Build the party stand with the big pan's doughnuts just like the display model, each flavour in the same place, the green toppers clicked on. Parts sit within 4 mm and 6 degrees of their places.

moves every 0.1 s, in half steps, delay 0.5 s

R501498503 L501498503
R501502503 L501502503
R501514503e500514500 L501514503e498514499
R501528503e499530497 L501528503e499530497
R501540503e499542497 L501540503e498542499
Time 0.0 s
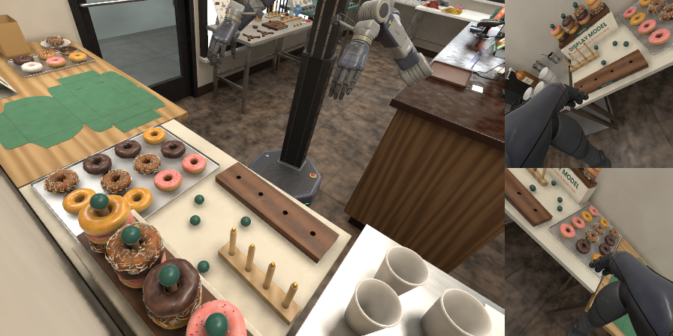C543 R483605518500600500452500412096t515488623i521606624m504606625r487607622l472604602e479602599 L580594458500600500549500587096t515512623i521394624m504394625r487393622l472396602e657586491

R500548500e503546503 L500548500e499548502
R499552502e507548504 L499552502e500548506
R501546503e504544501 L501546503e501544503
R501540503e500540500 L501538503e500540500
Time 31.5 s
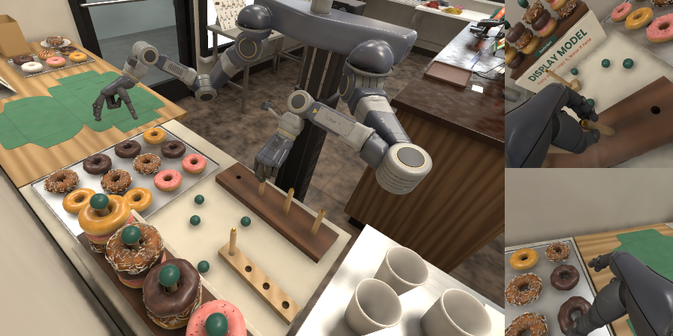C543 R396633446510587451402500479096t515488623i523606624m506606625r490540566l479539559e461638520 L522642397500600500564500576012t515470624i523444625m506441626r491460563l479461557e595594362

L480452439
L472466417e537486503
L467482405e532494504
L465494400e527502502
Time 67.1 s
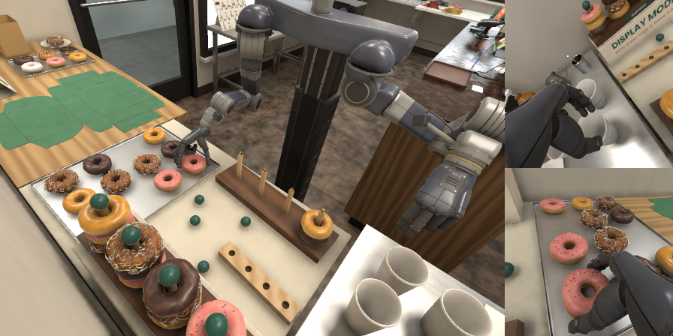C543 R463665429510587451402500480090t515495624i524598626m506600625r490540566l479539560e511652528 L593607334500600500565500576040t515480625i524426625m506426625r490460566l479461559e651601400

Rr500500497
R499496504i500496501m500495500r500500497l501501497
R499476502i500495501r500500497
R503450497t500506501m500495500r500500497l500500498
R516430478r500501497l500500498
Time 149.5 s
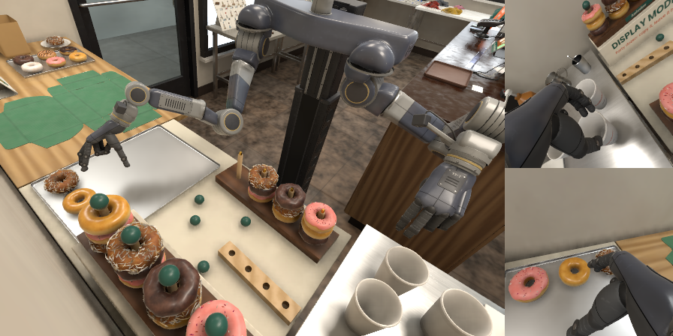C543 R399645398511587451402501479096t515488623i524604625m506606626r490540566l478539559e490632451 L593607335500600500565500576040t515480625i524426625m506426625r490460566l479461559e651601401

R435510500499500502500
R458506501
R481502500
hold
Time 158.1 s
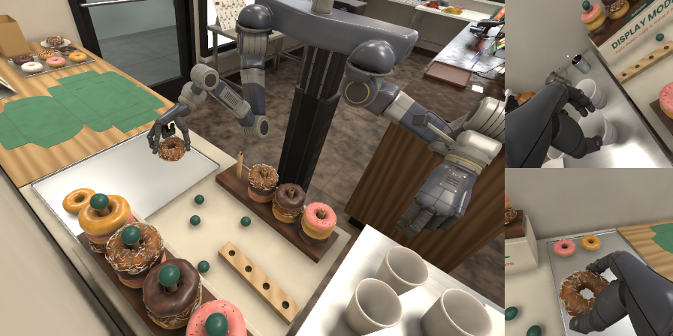C543 R450632409510586451402500480079t515500624i524595627m506592625r490542557l478541552e516646466 L593607335500600500565500576040t515480625i524426625m506426625r490460566l479461559e651601401

R605490513
R597496512
R577502508
R553506504
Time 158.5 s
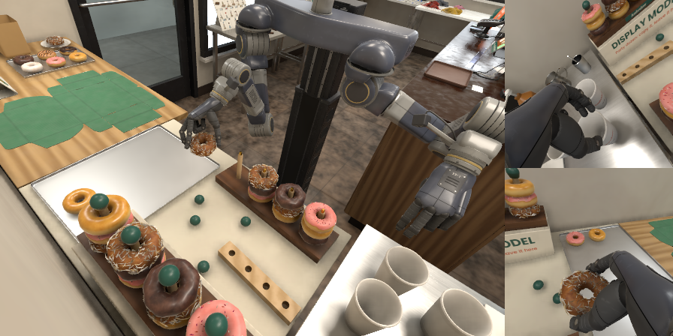C543 R474627412510586451402500480078t515501625i523595627m506592625r490542557l478541552e523649475 L593607335500600500565500576040t515480625i524426625m506426625r490460566l479461559e651601401

R528504503
R510502503
hold
hold
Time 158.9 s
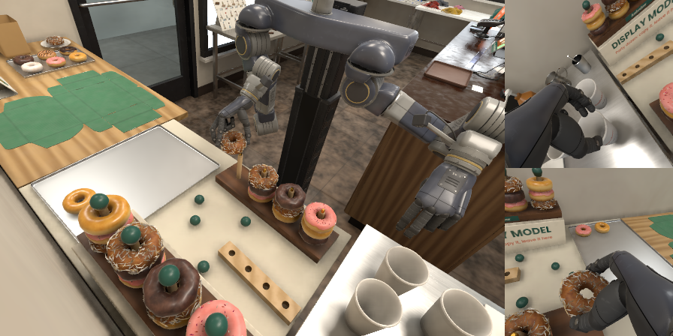C543 R499625415510586451402500480077t515501625i523595627m506592625r490542557l478541552e527650481 L593607335500600500565500576040t515480625i524426625m506426625r490460566l479461559e651601401

hold
hold
hold
hold
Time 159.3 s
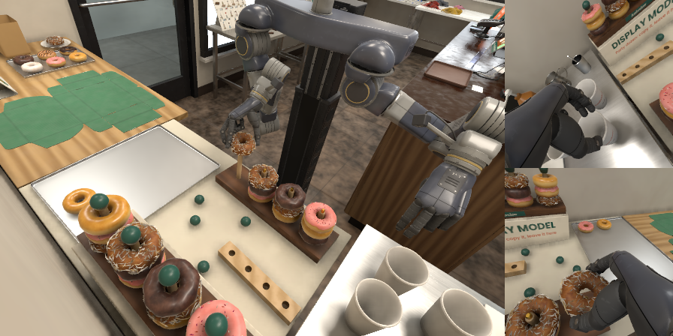C543 R504626415511587451402500480077t515501625i523595627m506591625r490542557l478541552e528650483 L593607335500600500565500576040t515480625i524426625m506426625r490460566l479461559e651601400

hold
R496520501
R494542500
R495560503
R499572504
R499578502
R499576502
R499572504
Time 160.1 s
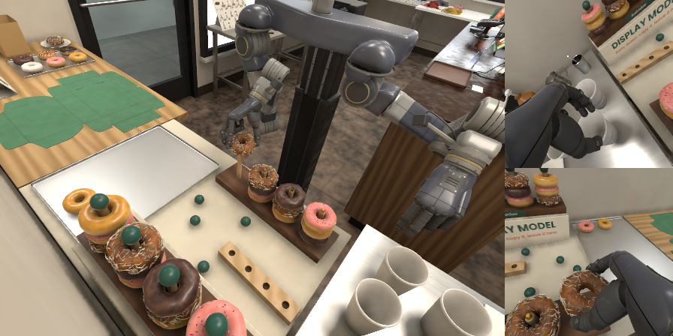C543 R504626415511586451402501479077t515501625i523594627m506591625r490542557l478541552e527651484 L593607335500600500565500576040t515480625i524426625m506426625r490460566l479461559e651601400

R501564504
R501548504
R499530502
R499514502
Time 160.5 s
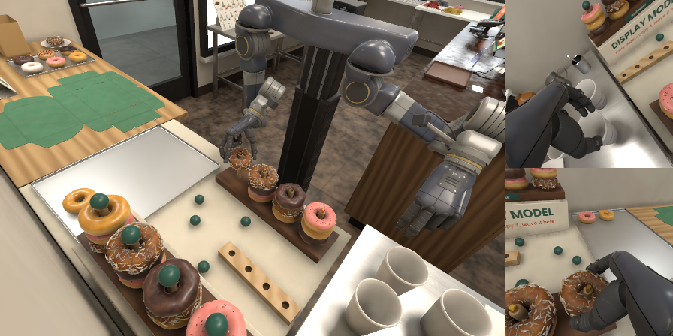C543 R503641414511587451402501479077t515501625i523594627m506591625r490542557l478541552e515655498 L593607335500600500565500576040t515480625i524426625m506426625r490460566l479461559e651601400

hold
hold
hold
R501500503t501502500i500502500m500498500
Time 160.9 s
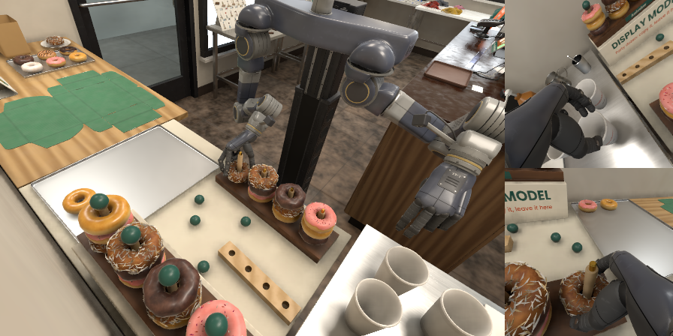C543 R503657414511587451402501480077t515501625i523594627m506591625r490542557l478541552e505656508 L593607335500600500565500576040t515480625i524426625m506426625r490460566l479461559e651601400

R501502503t500501500i500501500m500500501
Rt500498500i500501500m500502500
Rt500497500i500501500m500503500
Rt500496501m500504500
R499496502t500491499i500503499m500511500r500500502l500500502
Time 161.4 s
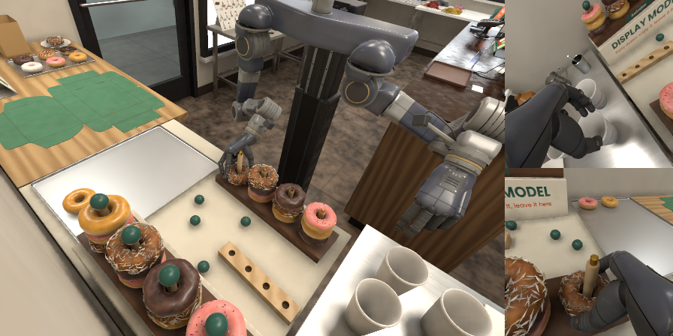C543 R503659414511587451402501479077t515501625i523595627m506591625r490542557l478541552e504656509 L593607335500600500565500576040t515480625i524426625m506426625r490460566l479461559e651601401

R499478502t500491498i500506498m500511499l501498503
R499456502i500507498m500508499r500498506l501497503
R498438499t500496499i500508498l500498503
R496426494i501507498r500500503l500499503
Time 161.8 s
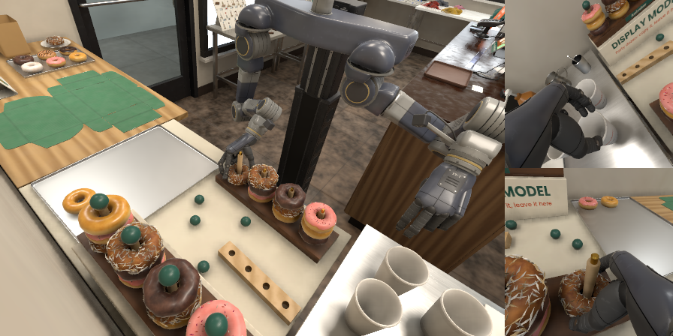C543 R503659414511587451402501479082t515499625i523596627m506594626r490542557l478541552e504656509 L593607335500600500565500576040t515480625i524426625m506426625r490460566l479461559e651601400

R482418477r500500502e580490421
R467420460r500500502l501500502e587478404
R448442446i500501500
R429468439r500500502l500500501
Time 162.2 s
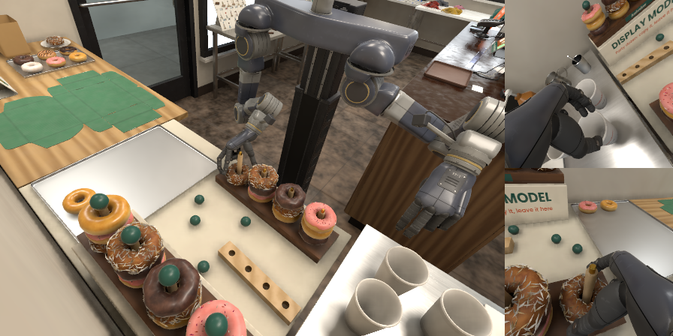C543 R503653414511587451402501479096t515489623i523600626m506606625r490541562l479539555e507656507 L593607335500600500565500576040t515480625i524426625m506426625r490460566l479461559e651601400

R417490444l500501501
R408506452
R406514459
R405518461
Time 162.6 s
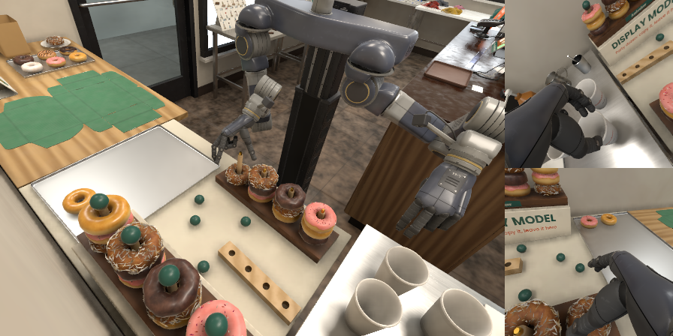C543 R498636407511587451402501479096t515488623i524605624m506606625r490541565l479538558e522653490 L593607335500600500565500576040t515480625i524426625m506426625r490460566l479461559e651601400

R406520459
R406522459
R405522461e474480456
R405524461e470476455
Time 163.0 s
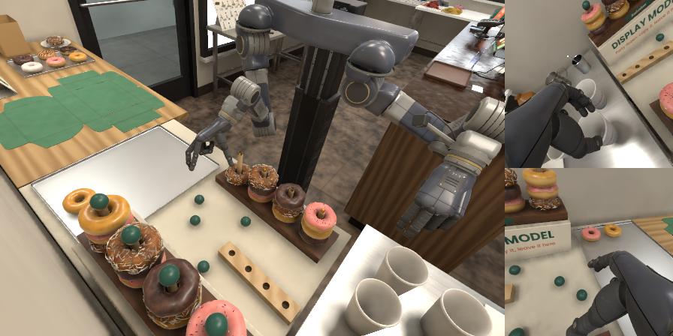C543 R482634396511587452402501479096t515488623i524604625m506606625r490541566l479539559e525648474 L593607334500600500565500576040t515480625i524426625m506426625r490460566l479461559e651601400

R405524461
R406524459
R408526460
R408526460
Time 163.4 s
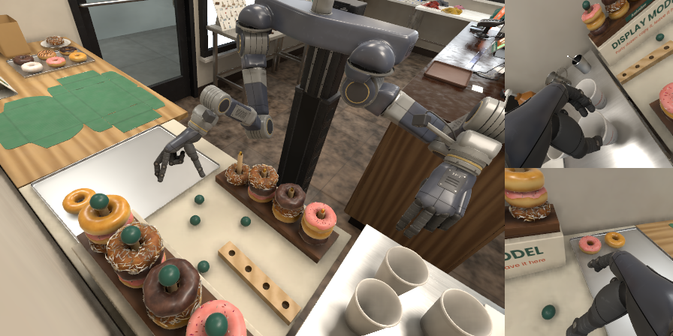C543 R459639386511587452402501479096t515488623i524604625m506606625r490541566l479539559e520644464 L593607334500600500565500576040t515480625i524426625m506426625r490460566l479461559e651601401

R408526460
R408526460
R415524464
R428522469
